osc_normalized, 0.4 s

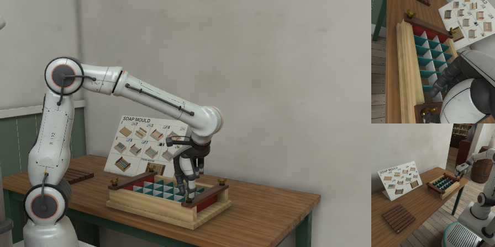R 433 -216 118, 2 0 -100, 56 83 1, 17, tips 14 39 176, 22 94 178, 8 62 105, -14 57 94, -31 56 85. Base. Camera -618 -958 558, 81 57 -16, 57 -82 -2

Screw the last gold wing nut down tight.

[-0.007, -0.072, 0.092, 0.031, -0.021, 0.086, 0.71, 0.028, -0.002, 0.002, 0.000, 0.000, 0.000, 0.000, 0.000, 0.000, 0.000, 0.000, 0.000, 0.000, 0.000, 0.000, 0.000, 0.000, 0.000]
